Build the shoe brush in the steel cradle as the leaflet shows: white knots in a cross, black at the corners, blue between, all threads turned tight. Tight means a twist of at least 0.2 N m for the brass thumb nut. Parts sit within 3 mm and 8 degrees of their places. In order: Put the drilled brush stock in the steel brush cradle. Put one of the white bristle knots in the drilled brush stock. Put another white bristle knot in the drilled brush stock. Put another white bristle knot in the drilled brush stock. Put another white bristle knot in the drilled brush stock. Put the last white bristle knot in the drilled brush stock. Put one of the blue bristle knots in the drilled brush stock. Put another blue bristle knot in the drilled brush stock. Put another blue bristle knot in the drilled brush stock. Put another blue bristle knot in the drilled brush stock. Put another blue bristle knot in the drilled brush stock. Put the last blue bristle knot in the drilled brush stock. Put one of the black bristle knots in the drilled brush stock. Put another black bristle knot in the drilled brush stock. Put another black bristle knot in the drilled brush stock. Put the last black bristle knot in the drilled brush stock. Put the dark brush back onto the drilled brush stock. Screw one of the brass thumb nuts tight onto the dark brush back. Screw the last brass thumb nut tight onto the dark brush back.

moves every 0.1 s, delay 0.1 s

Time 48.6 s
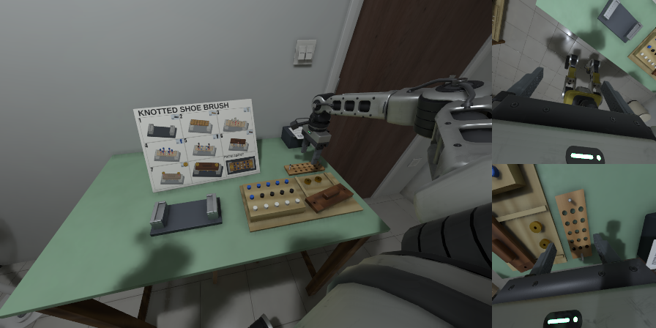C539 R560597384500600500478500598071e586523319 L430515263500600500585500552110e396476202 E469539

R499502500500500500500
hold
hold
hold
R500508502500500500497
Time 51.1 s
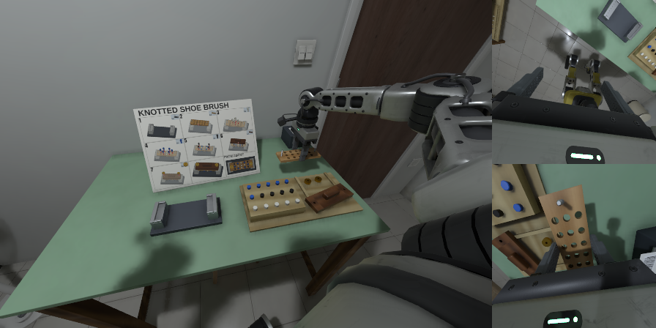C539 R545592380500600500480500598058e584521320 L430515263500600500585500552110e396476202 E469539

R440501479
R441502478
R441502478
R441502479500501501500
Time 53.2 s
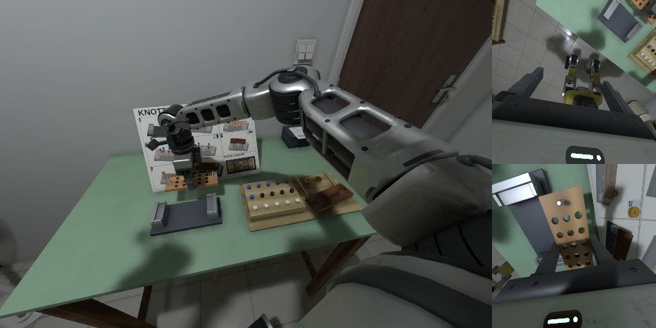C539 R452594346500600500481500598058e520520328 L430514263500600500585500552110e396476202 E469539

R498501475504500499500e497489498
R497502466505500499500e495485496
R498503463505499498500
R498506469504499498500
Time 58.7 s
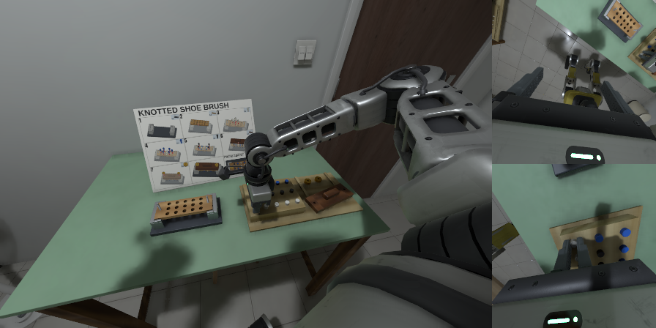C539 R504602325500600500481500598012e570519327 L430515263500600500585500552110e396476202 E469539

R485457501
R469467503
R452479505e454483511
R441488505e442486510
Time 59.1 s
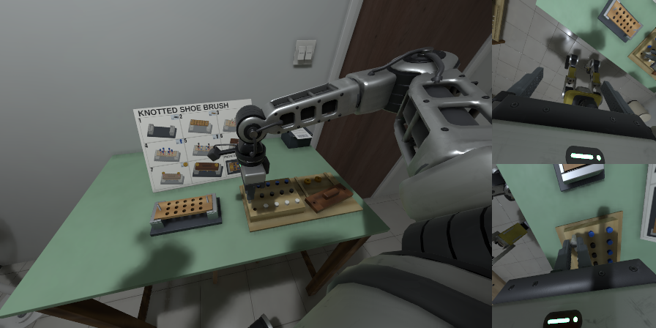C539 R497586326500600500481500598012e567513327 L430515263500600500585500552110e396476202 E469539

R437492505
R437493505
R438493506
R441496505
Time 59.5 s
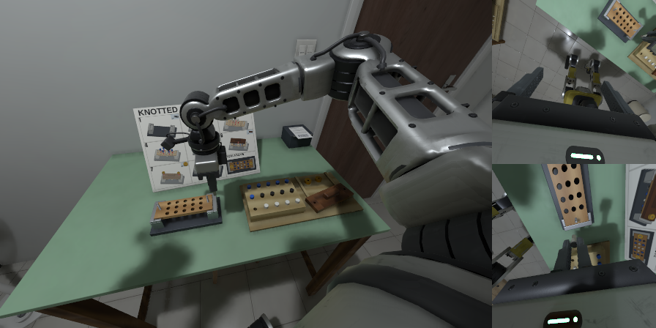C539 R471581328501600500481500598012e540509330 L430514263500600500585500552110e396476202 E469539

R454507504
R470518503
R486521503
R496517502
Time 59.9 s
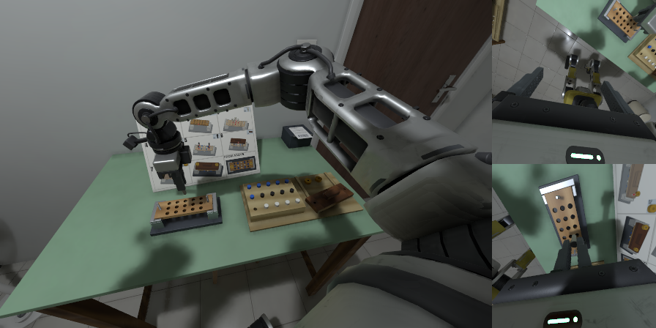C539 R452582329501600500481500598012e521513327 L430514263500600500585500552110e396476202 E469539

R500511501
R501507501
R501504500
hold
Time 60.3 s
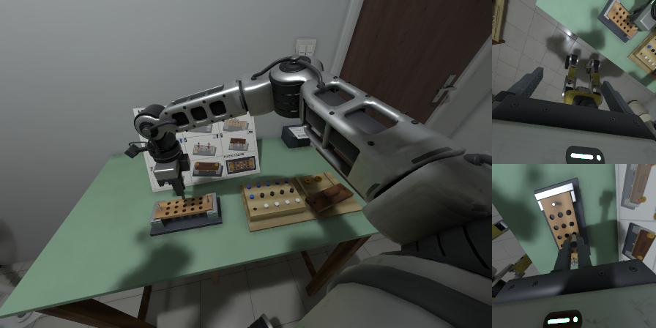C539 R449589330500600500481500598012e519516328 L430514263500600500585500552110e396476202 E469539

R500500500
hold
R500501500
R500505500
R500510500
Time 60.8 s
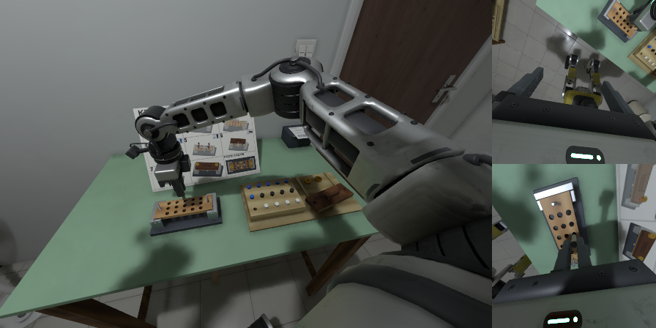C539 R449590330500600500481500598012e519516328 L430514263500600500585500552110e396476202 E469539

R500517500
R500521500
R500517500
R500509500500500501512
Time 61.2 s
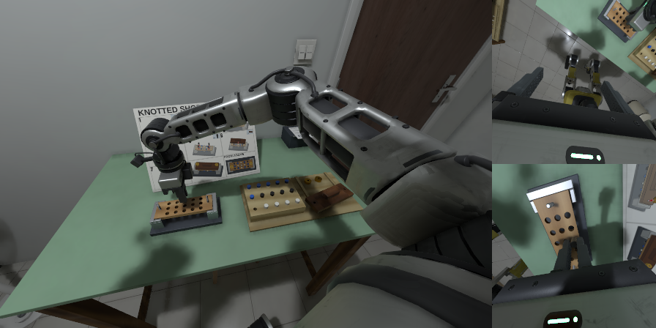C539 R449597330500600500481500598012e518520328 L430514263500600500585500552110e396476202 E469539

hold
R500500500500500500500
R500500500
hold
hold
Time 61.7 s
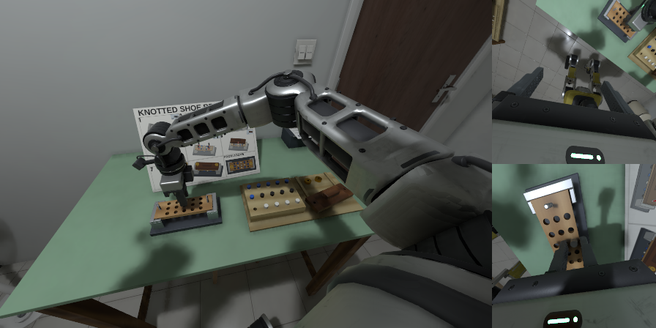C539 R449598330500600500481500598024e518521328 L430514263500600500585500552110e396476202 E469539

R503485500e504488500
R509473500
R528475499
R547485498
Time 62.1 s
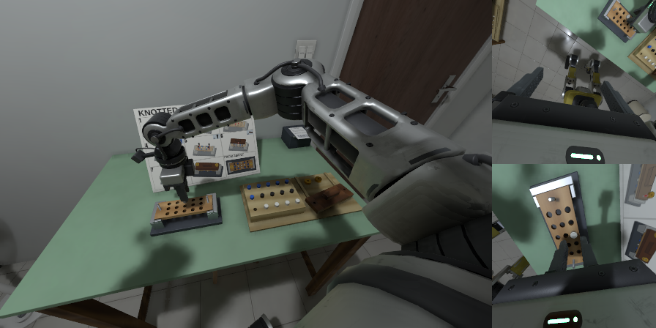C539 R453591330500600500481500598024e521517328 L430515263500600500585500552110e396476202 E469539

R558495498
R563503497
R565506497
R565506497e562500493
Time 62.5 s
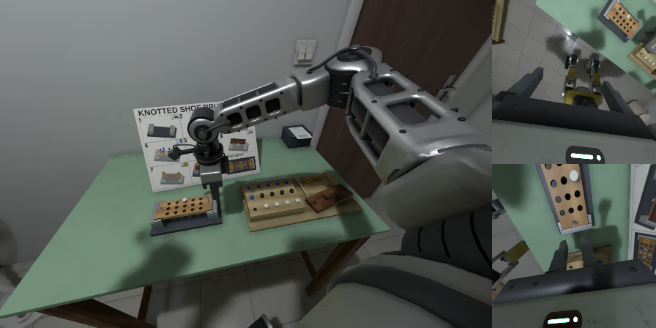C539 R478590329499600500481499598024e544513331 L430515263500600500585500552110e396476202 E469539

R565507496
R562507496
R551510497
R537513498
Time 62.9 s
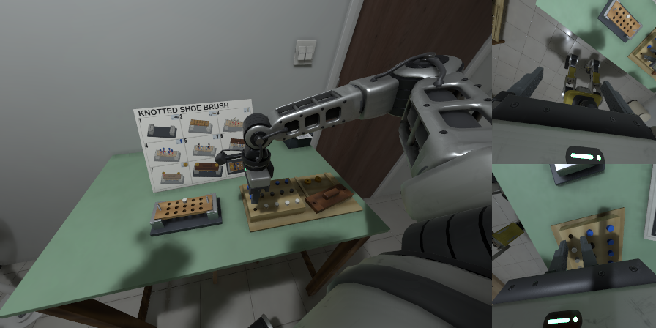C539 R505593327499600500481500598024e572515326 L430515263500600500585500552110e396476202 E469539

R520515500e519515492
R507515500
R501511500
R500506500
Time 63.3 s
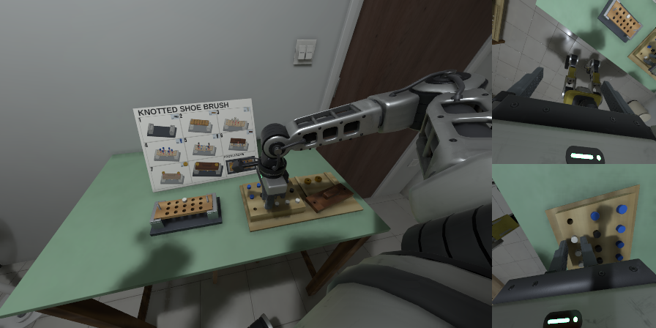C539 R513598327500600500481500598024e581520322 L430514263500600500585500552110e396476202 E469539

R500503500
hold
R500501500
hold
hold
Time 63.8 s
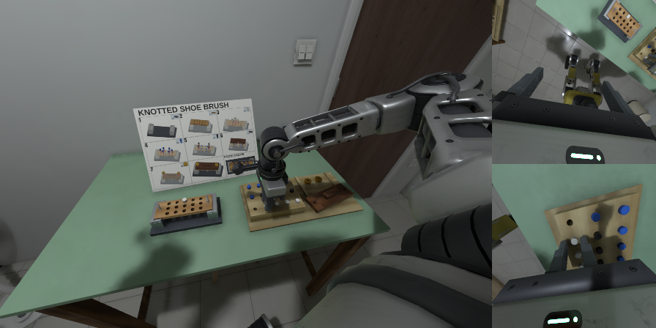C539 R513600327500600500481500598024e581521322 L430514263500600500585500552110e396476202 E469539

hold
R500505500
R500510500500500500475
R500508500
hold
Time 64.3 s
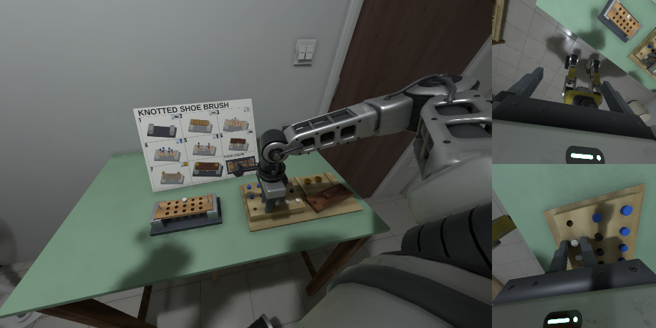C539 R513602327500600500481500598020e580522323 L430514263500600500585500552110e396476202 E469539

hold
R501498500
R500479500
R496460500
